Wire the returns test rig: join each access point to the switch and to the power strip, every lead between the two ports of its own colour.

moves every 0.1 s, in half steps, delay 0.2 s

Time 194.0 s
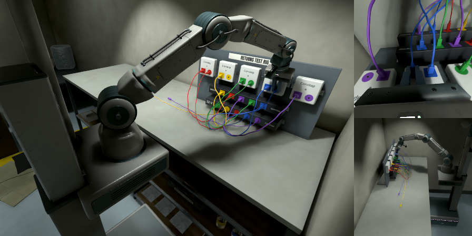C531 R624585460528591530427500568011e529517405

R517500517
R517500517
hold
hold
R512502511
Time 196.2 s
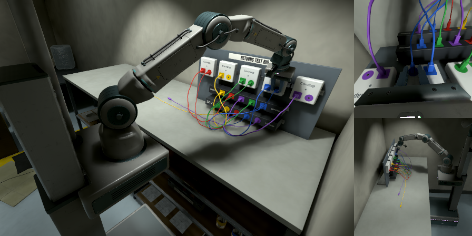C531 R623583460528591530426500568024e528515405

R382492574500472500500
R383498575500472500500
R385500574500472500500
R386502576498472501500
R386500576500472503500
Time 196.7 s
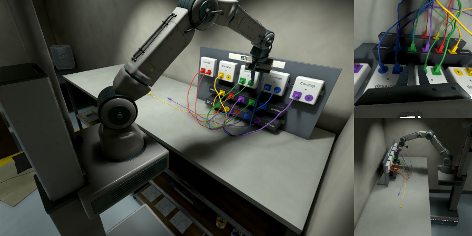C531 R599579473523591536415500552024e516502405

R386502576501472502500
R385504574501472502500
R385506574500470500500
R385510574500472500500
R386514576500472500500
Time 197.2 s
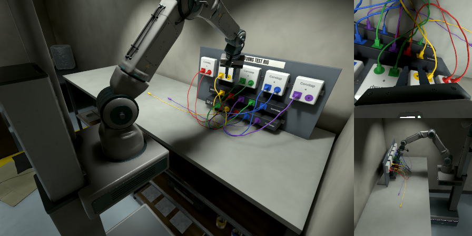C531 R570579492513591540405500530024e506496409

R385514574500472500500
R386518573500472500500
R387518574500472500500
R387520574501472502500
R386518576501472502500
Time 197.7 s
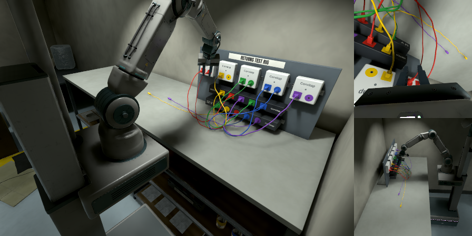C531 R541583510503591542400501506024e499495415

R388524571500472500500
R388528571500472500500
R390536572500474500500
R393544569500474500500
R395552568500474500500
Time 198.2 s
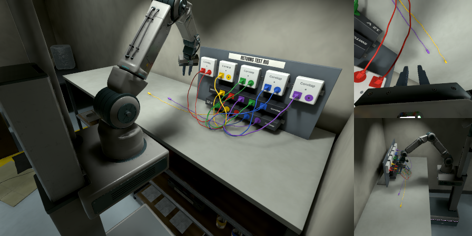C531 R513588528493591542402500482024e495499427

R397558567500474500500
R399562567501476502500
R401564565501476502500
R402566564500476500500
R401566563500476500500
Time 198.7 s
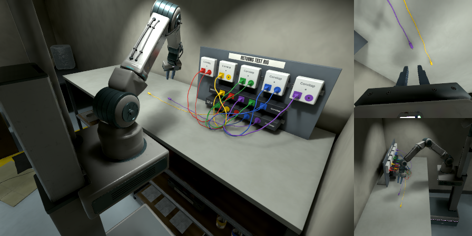C531 R486601545484591539408500461024e490510443

R400566564502476499500
R401566563502476499500
R407564560500478500500
R416566555501480502500
R438560542501486502500
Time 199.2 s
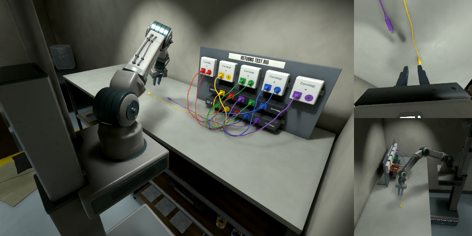C531 R462618561476591534418500443024e481529460

R466548521
R490530506502498499500
hold
hold
hold
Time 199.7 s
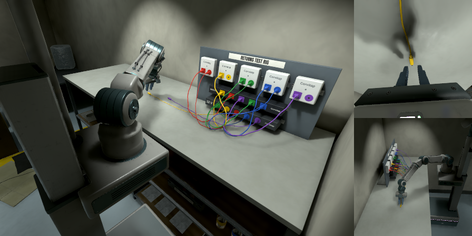C531 R448631569472591532425500434024e473547469

hold
R500500500
R501508502
R504522502
R504530502498498501500
R503530500
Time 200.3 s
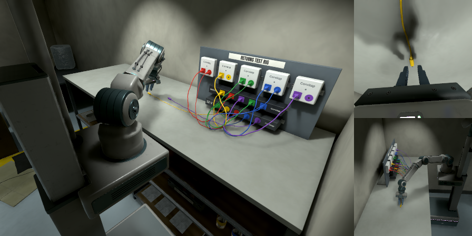C531 R449633569473591532425501434024e473547469

R501524502
R500520500
R500512500
R500506500
hold
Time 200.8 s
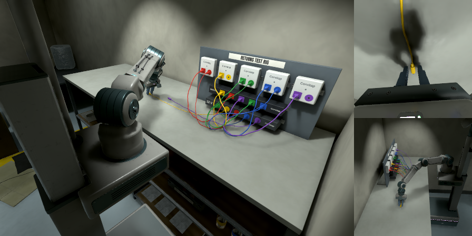C531 R449639570472591531425500434024e474553470

hold
R502502499500500500476
hold
hold
hold
R503490497500502500500
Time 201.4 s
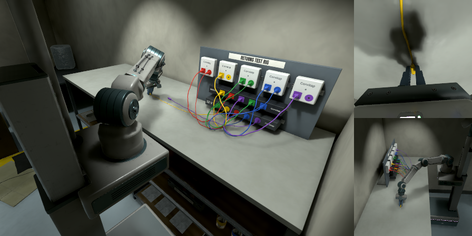C531 R449639569472591532425500434012e474553470

R506470495500504500500
R525442484500510500500
R556420463500520500500
R581410447501530502500
R593410440501534502500
